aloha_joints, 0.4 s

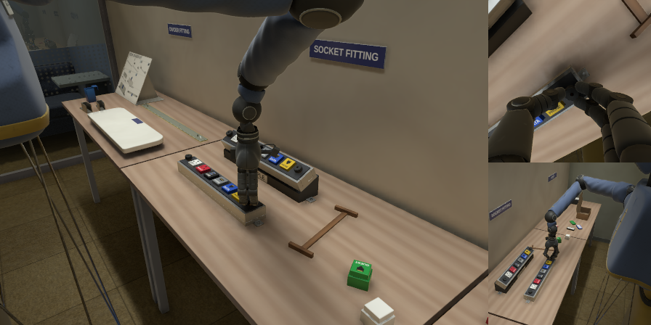R joints 84 45 -117 113 -63 -16 -73, 611 -251 854, 0 0 -100, -66 -75 0, 14, tips 0 -18 176, 15 19 177, -15 18 177. Torso joints 864. Base. Camera 92 -992 1396, 51 75 -43, 82 -58 -4
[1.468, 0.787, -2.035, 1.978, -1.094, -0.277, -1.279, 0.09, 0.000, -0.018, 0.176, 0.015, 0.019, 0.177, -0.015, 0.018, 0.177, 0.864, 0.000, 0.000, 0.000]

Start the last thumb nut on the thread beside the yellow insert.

[1.413, 0.807, -1.960, 1.970, -1.138, -0.297, -0.497, 0.00, 0.000, 0.000, 0.169, 0.015, 0.005, 0.172, -0.015, 0.007, 0.172, 0.865, 0.000, 0.000, 0.000]
